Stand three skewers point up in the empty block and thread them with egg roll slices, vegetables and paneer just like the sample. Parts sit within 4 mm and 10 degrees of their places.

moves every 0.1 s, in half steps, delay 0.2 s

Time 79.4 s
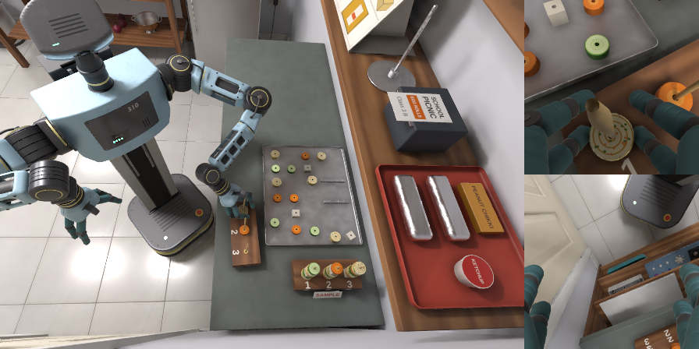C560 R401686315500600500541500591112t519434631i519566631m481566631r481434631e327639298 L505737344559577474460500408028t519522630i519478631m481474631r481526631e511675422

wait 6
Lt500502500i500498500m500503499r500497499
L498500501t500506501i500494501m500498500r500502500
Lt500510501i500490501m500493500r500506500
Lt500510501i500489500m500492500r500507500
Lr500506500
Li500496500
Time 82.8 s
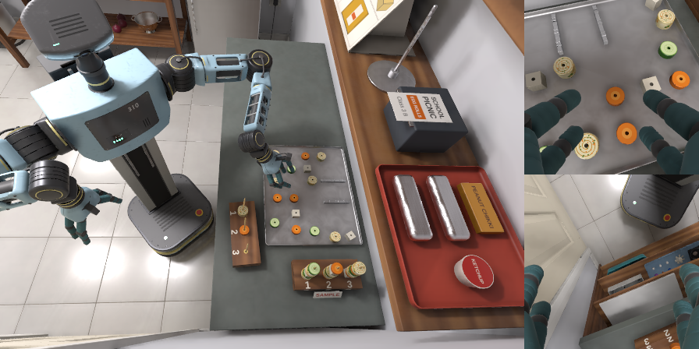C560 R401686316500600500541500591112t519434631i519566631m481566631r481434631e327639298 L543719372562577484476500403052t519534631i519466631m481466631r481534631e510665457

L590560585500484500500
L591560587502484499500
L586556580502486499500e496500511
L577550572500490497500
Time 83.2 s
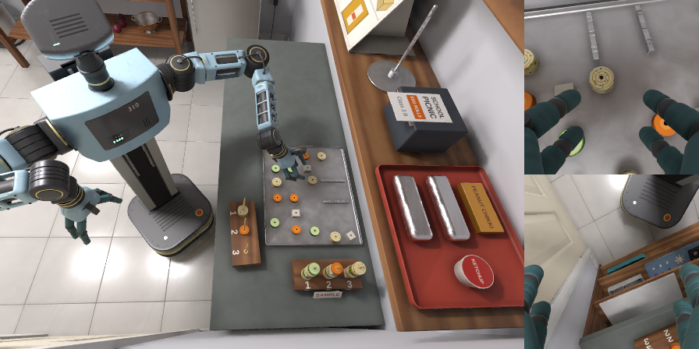C560 R401686316500600500541500591112t519434631i519566631m481566631r481434631e327639298 L559730387563577490485500401052t519534631i519466631m481466631r481534631e507666464

L555536553499492498500
L530520530
L510506513
hold
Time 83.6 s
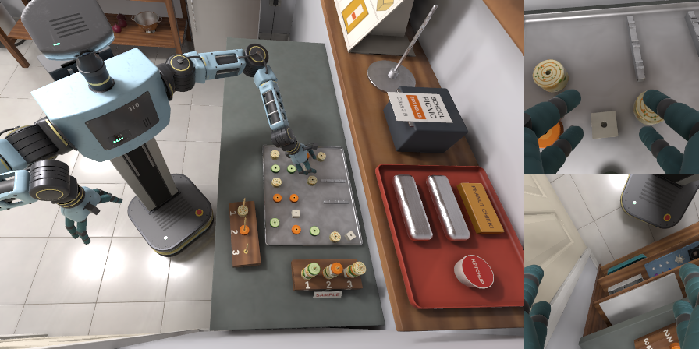C560 R401686316500600500541500591112t519434631i519566631m481566631r481434631e327639298 L572739399564577495492500400052t519534631i519466631m481466631r481534631e506667466

hold
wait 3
L499498498
L498498497
hold
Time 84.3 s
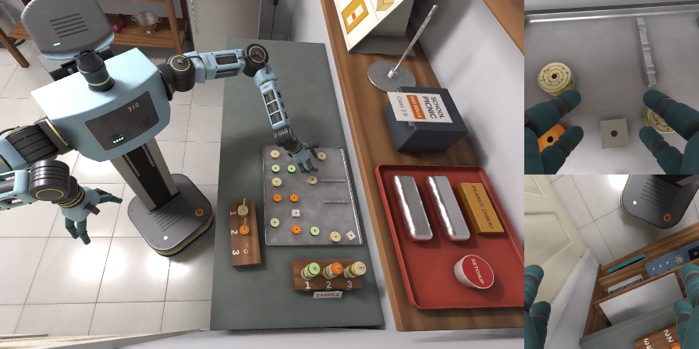C560 R401686316500600500541500591112t519434631i519566631m481566631r481434631e327639298 L574740401564577496493500400052t519534631i519466631m481466631r481534631e506667466

L497498500
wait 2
L500522500500488500500t500493500i500507500m500507500r500493500
L500544500500480500500t500488500i500512500m500512500r500488500
L499544498500480500500t500488500i500512500m500512500r500488500
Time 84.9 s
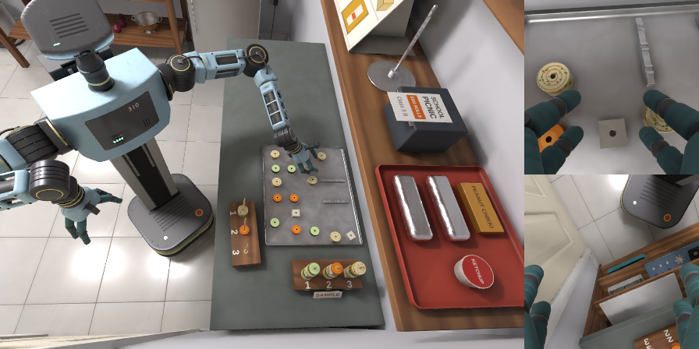C560 R401686316500600500541500591112t519434631i519566631m481566631r481434631e327639298 L574740401564577496493500400052t519534631i519466631m481466631r481534631e507667466

Lt500487500i500513500m500512500r500488500
L498506501t500498499i500503499m500502499r500497499
Lt500496499i500506499m500506499r500494499
hold
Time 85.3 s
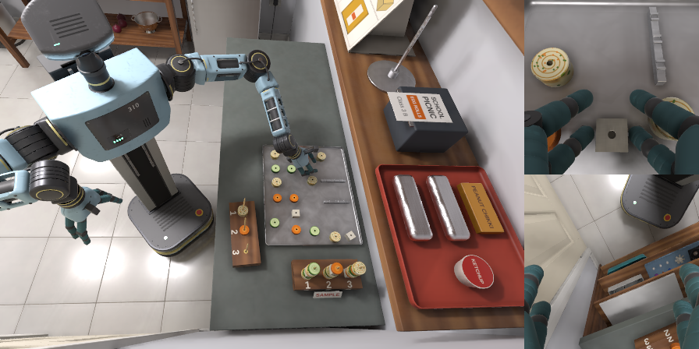C560 R401686316500600500541500591112t519434631i519566631m481566631r481434631e327639298 L574746401564577502503500400027t519521631i519478631m481478631r481522631e508669461

Lt500496500i500505499m500506499r500494499
Lt500497500
hold
hold
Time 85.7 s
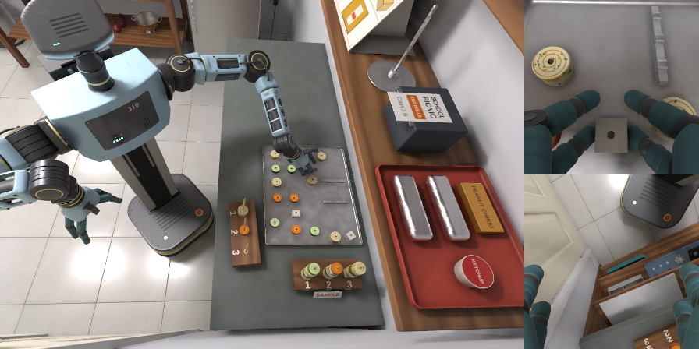C560 R401686316500600500541500591112t519434631i519566631m481566631r481434631e327639298 L574746401564577502503500400018t519517630i519483630m481480631r481520631e508670461

hold
hold
L497468500
L495436496
L480408477500498500500
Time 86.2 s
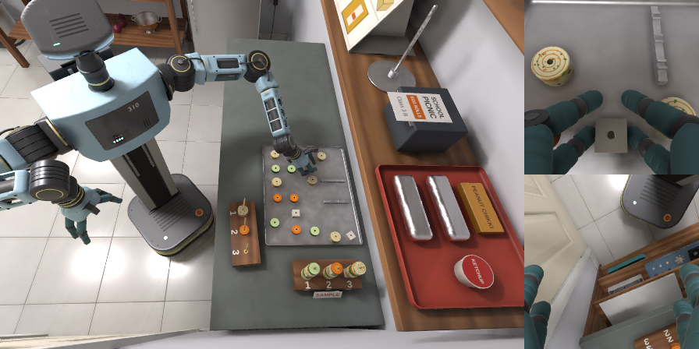C560 R401686316500600500541500591112t519434631i519566631m481566631r481434631e327639298 L574746401564577502503500400014t519516630i519485630m481480631r481520631e508670461

L462398456
L441406432
L428418414500498500500
L421432402e523488437
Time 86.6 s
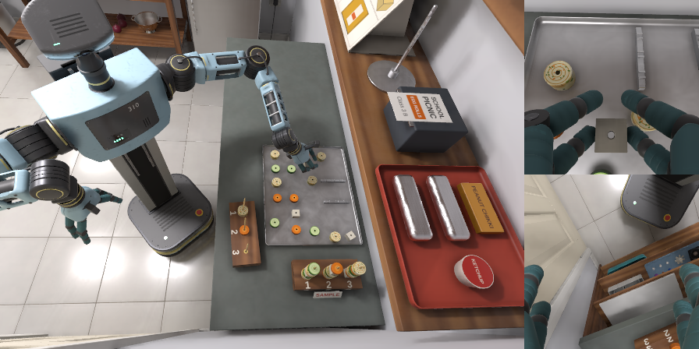C560 R401686316500600500541500591112t519434631i519566631m481566631r481434631e327639298 L571732396564577502504500400014t519516630i519485630m481480631r481520631e508667463

L416442398500496500500
L414448397
L412452396500496500500
L413456395
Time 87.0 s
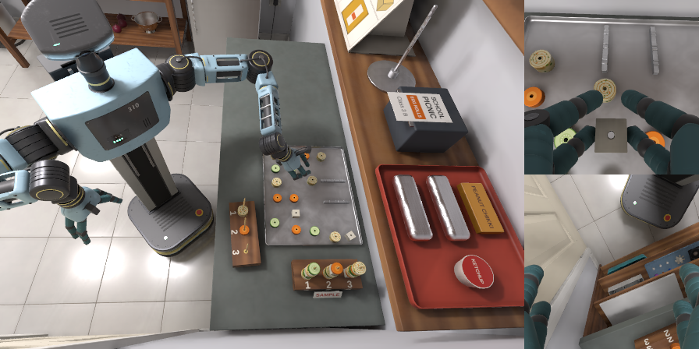C560 R401686316500600500541500591112t519434631i519566631m481566631r481434631e327639298 L558721380564577503505500400014t519516630i519485630m481480631r481520631e511665455

L413456395500496500500
L414456397
L412458396
L412460396500498500500
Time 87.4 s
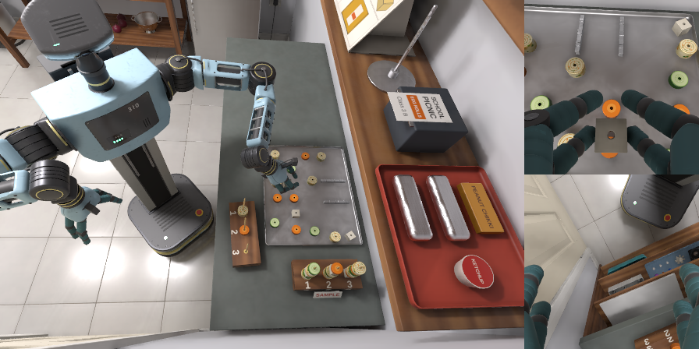C560 R401686316500600500541500591112t519434631i519566631m481566631r481434631e327639298 L543713362564576505507500400014t519516630i519485630m481480631r481520631e514664438

L412464396500496500500
L410466395e463476375
L410472395500498500500e450466377
L410476395500498500500e438458379
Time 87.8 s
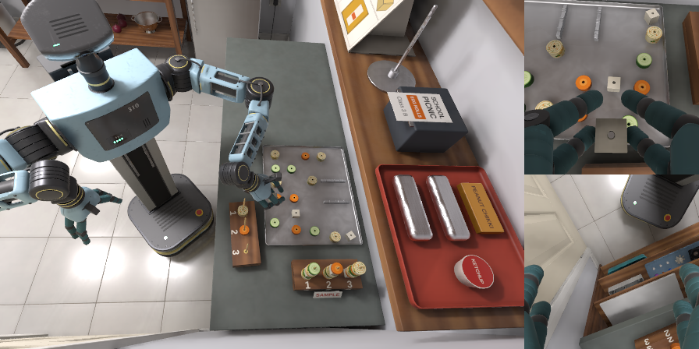C560 R401686316500600500541500591112t519434631i519566631m481566631r481434631e327639298 L529707344564577506509500400014t519516630i519485630m481480631r481520631e511663418

L410480395e427466384
L410484395497498500500e415478384
L410488395497498500500
L418494404
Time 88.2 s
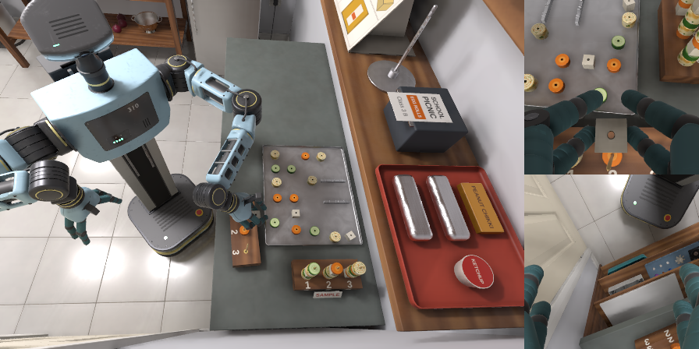C560 R401686315500600500541500591112t519434631i519566631m481566631r481434631e327639298 L514703326564576508511501401014t519516630i519485630m481480631r481520631e502657397

L429496416
L453498448
L476498475
L495500496
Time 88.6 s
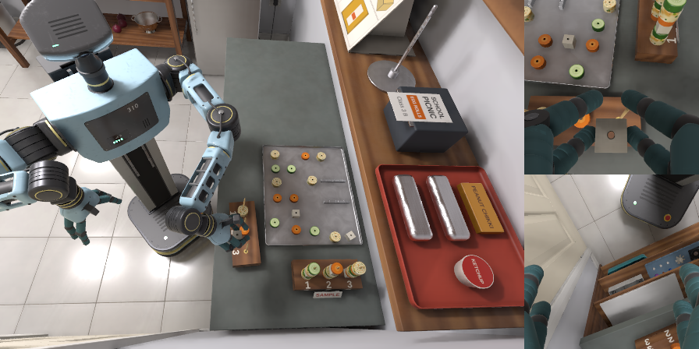C560 R401687315500600500541500591112t519434631i519566631m481566631r481434631e327639298 L500702309564576509513501401014t519516630i519485630m481480631r481520631e486656381

hold
L502500503500500500500
hold
hold
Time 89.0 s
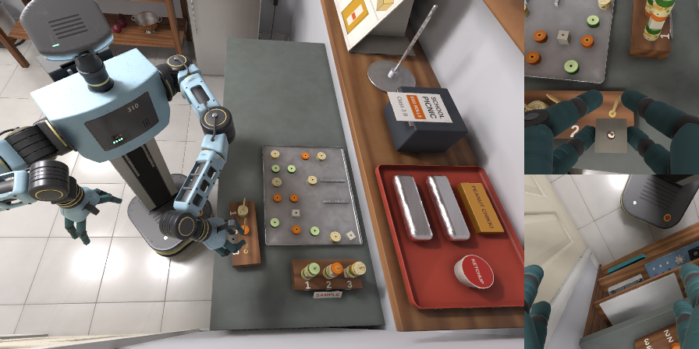C560 R401686316500600500541500591112t519434631i519566631m481566631r481434631e327639298 L499702307564576508512500401014t519516630i519485630m481480631r481520631e482656378

hold
hold
hold
hold
hold
